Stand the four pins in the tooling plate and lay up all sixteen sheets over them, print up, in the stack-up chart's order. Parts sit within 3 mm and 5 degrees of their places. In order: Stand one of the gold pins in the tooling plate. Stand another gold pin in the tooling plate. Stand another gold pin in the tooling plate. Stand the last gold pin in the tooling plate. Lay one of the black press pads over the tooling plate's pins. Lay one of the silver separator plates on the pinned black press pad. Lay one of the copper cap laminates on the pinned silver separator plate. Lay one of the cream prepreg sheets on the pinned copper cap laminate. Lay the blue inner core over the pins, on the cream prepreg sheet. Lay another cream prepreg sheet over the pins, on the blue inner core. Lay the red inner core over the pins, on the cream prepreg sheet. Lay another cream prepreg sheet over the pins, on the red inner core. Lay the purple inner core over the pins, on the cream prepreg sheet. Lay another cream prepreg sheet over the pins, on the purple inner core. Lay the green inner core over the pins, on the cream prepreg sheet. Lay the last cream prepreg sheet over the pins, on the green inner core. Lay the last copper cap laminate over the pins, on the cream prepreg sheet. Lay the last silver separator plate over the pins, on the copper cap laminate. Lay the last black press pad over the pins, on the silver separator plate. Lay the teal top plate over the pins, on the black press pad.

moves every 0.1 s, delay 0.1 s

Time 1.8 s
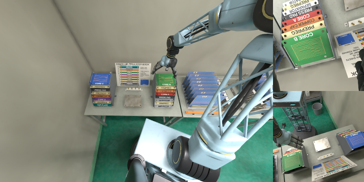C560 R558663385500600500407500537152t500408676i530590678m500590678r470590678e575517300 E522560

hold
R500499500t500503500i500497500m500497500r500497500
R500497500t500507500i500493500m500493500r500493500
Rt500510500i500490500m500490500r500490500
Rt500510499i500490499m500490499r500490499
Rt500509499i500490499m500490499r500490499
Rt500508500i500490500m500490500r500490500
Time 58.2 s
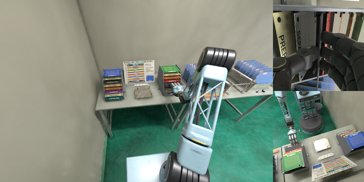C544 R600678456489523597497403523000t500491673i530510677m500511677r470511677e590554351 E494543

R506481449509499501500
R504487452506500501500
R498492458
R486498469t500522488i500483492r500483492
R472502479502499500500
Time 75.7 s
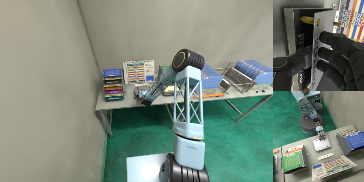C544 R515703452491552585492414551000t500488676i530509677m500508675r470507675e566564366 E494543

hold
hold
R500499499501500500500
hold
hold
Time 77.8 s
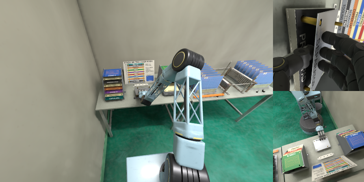C544 R515704451491553585492415552006t500483677i530514677m500512676r470511676e565563366 E494543

Ri500500499m500499500
Rm500497500
hold
R500499500i500499501
R501499497
R501499492
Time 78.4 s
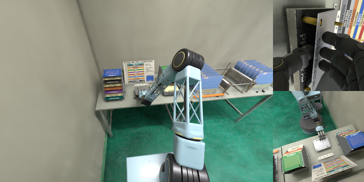C544 R515704451491553584492415552007t500482677i530515676m500512676r470512676e565563366 E494543

R502498486t500499499i500501500m500502501r500501501
R502498483
R503498482t500500499
R502499482
R502500484502500500500m500501501r500501501
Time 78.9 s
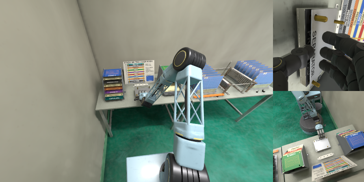C544 R516703445491553584492415552009t500480676i530515677m500513676r470513677e566561364 E494543

R502499486505500501500i500501501m500502501r500502501
R502498487508499502500m500503501r500503501
R501496487511499502500
R497495488512499503500t500501500e507520511
R490494490511499503500e502520512
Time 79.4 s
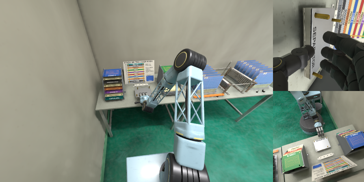C544 R517701436489542590494409541012t500481676i530516678m500515677r470515678e568566367 E494543

R478491494510500502500r500501500e491516512
R465489498508500501500
R454488501506500501500
R449486502505500501500
R446486502504500500500
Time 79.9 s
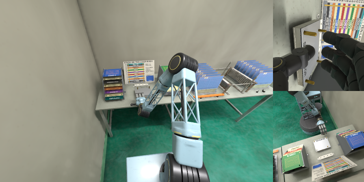C544 R504696435488530595497404529011t500481676i530516678m500516678r470516678e561571371 E494543

R445486501503500500500e465503504
R445486501e467502502
R446487502e468501500
R445487502499500500500e468499498
R445487502498500500500e469498496
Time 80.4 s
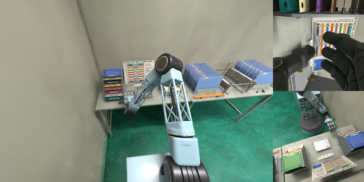C544 R473689436488526596497403526011t500481676i530516678m500516678r470516678e540572372 E494543

R446487502497500500500e470497495
R446489502496500499500e471499495
R447490503495500499500
R449493505494500500500
R454495508493500500500
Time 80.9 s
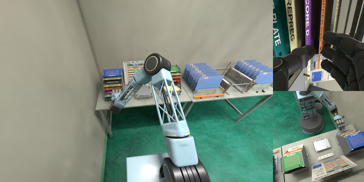C544 R447684437488531594496405531011t500481676i530516678m500516678r470516678e528571370 E494543

R460498510492499499500e484504499
R470500509493499499500e490505500
R480501507494499500500
R489501504
hold
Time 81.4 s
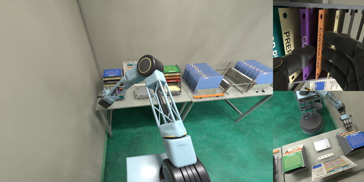C544 R428683441489542590495409542011t500481676i530516678m500516678r470516678e519573369 E494543

hold
R500500500500500500500
hold
hold
R500502503
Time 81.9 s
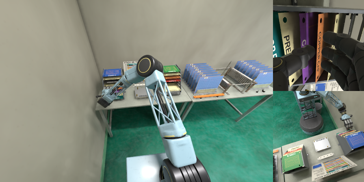C544 R427683441488543590495410543011t500481676i530516678m500516678r470516678e519573369 E494543

R499505509499500500500
R498507515499500499500
R498508518499500499500
R498507517
R499506513
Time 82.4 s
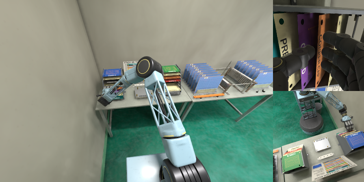C544 R426686446489544589494410544011t500481676i530516678m500516678r470516678e518576371 E494543

R499504508t500504500i500496500m500497500r500497500
R499502505t500505500i500495500m500496500r500496500
Rt500505500i500495500r500496500
Rt500505500i500495500m500496500r500495500
Rt500505500i500499500m500496500r500495500
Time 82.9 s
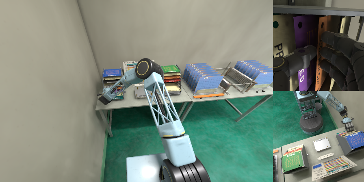C544 R426688451489544589494410544004t500485676i530513678m500513678r470513678e517579372 E494543

Rt500501500m500496500r500495500
Rt500507497i500495498m500498499r500497499
Rt500518491i500489495m500492496r500492496
Rt500528484i500483493m500487493r500486493
R501498495501500500500t500529482i500483492m500485493r500485492
R502495486504500501500t500529483r500485493e500499500
R503490475509500501500i500484493e497496498
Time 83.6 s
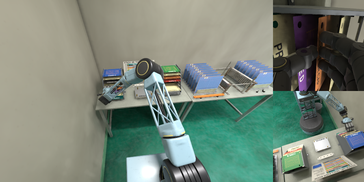C544 R426687450489544589494410543000t500489675i530510678m500510677r470510677e517578372 E494543

R504484467513500502500e491494495
R505477460516500502500t500527484e487492492
R506473456516501502500
R506475452514501501500
R505479449510501501500t500524486i500484493m500485494r500485493
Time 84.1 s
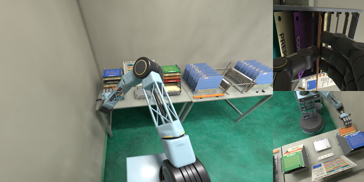C544 R428678433487523597497403522000t500492674i530509677m500510677r470510677e513575369 E494543

R507485451507501501500e487493491
R510490457e492495494
R518496469503501500500
R527500482
R540505494502501500500
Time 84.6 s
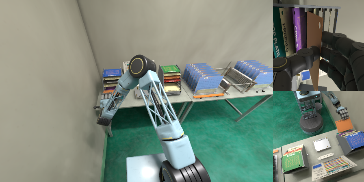C544 R435671409487512598499401512000t500492673i530510678m500510677r470510677e510570365 E494543

R550507502502501500500e523499507
R556508505502501500500e529501509
R557508506503500500500t500523488m500485493r500484493
R556509507503500500500
R555509508
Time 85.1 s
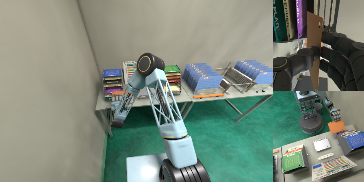C544 R461675410487508599499400508000t500492673i530510678m500510677r470509677e523569368 E494543

R554510513503501500500
R553512518504501501500e529510511
R549515524504501501500e529514512
R547515529504500500500e527515511
R542515534505500500500e523517511
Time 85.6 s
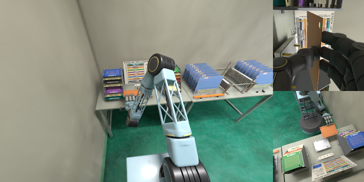C544 R488681420488503599500400503000t500492674i530510678m500510677r470509677e538573373 E494543

R539516539506500500500e521520511
R536517540506501501500i500482492m500484492e520522511
R534516539505500501500
R530515535504500501500
R525513530504500500500
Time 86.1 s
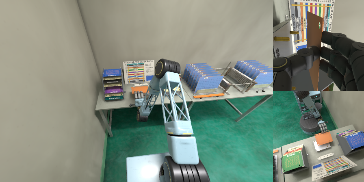C544 R506688438488494599501400494000t500492674i530509678m500510677r470509677e546581377 E494543

R517512520503500500500
R509510511
R504508504
hold
hold
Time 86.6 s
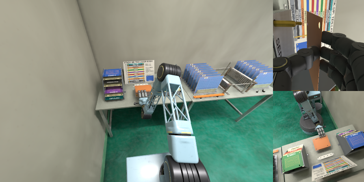C544 R514694447487490599501401490000t500492674i530509678m500509677r470509677e550589380 E494543

hold
R499500500t500522488i500483492r500484492
R499505500
R498510500
R499511500499500499500
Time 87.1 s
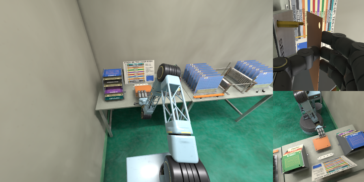C544 R513696447488490599501401490000t500492674i530509678m500509677r470509677e550590381 E494543

R499508499498500499500
R500505499497500499500
R500505499497500500500
R501504500496500500500
R501503499495500499500
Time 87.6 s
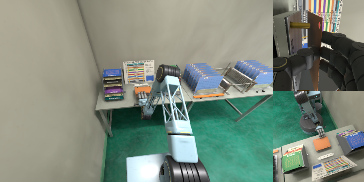C544 R513700447487494599501400494000t500492674i530509678m500509677r470509677e549591381 E494543

R500502499494500499500
R500503498494500499500
R500503498494500499500
R500502499495500499500
R500502499495500499500
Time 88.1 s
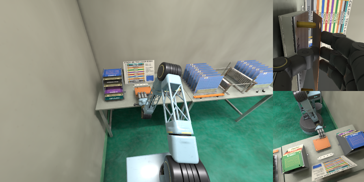C544 R513702447487504599499400504000t500492674i530509678m500509677r470509677e550587379 E494543

R500503499494500499500
R500503499494500500500t500522489m500484492
R500502499495500500500
R500502499495500499500
R500502499495500499500
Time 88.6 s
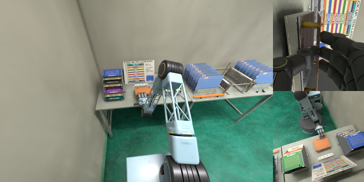C544 R513703447487513598498401512000t500491674i530509678m500509677r470509677e551583378 E494543

R500502499495500499500
R500502500495500499500
R500501500495500499500
R501501500496500500500
R501501499497500500500
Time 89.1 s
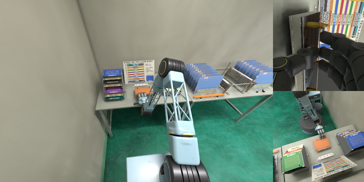C544 R513705447487521597496402520000t500491675i530509678m500509677r470509677e551578376 E494543

R500500499
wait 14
R500499499t500512495i500491496m500492496r500492496
Rt500499500i500499500m500499500r500499500
R500498499i500501500m500501500r500501500
hold
